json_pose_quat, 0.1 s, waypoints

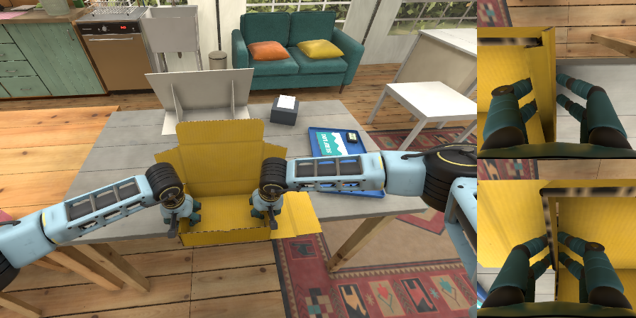R 466 -122 802, 18 -1 -98, 1 100 0, 0, tips 18 -7 131, 19 7 130, -19 8 131, -19 -7 131. L 464 126 803, 14 0 -99, 3 100 0, 14, tips 19 7 127, 19 -23 129, -19 -23 129, -19 7 128. Base. Head -6 46. Camera 134 -8 1390, 69 -7 -72, -10 -99 0
{"right": {"position": [0.466, -0.122, 0.802], "rotation": [0.088, 0.005, 0.996, -0.003], "gripper": 0.000, "thumb": [0.018, -0.007, 0.131], "index": [0.019, 0.007, 0.130], "middle": [-0.019, 0.008, 0.131], "ring": [-0.019, -0.007, 0.131]}, "left": {"position": [0.464, 0.126, 0.803], "rotation": [0.070, 0.014, 0.997, 0.000], "gripper": 0.014, "thumb": [0.019, 0.007, 0.127], "index": [0.019, -0.023, 0.129], "middle": [-0.019, -0.023, 0.129], "ring": [-0.019, 0.007, 0.128]}, "base": [0.000, 0.000, 0.000], "head": [-0.101, 0.800]}

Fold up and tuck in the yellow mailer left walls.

{"right": {"position": [0.466, -0.122, 0.801], "rotation": [0.093, 0.006, 0.996, 0.000], "thumb": [0.019, 0.001, 0.127], "index": [0.020, -0.006, 0.124], "middle": [-0.019, 0.000, 0.128], "ring": [-0.018, 0.003, 0.127]}, "left": {"index": [0.019, -0.022, 0.128], "middle": [-0.019, -0.022, 0.129], "ring": [-0.019, 0.008, 0.127]}, "head": [-0.087, 0.800]}
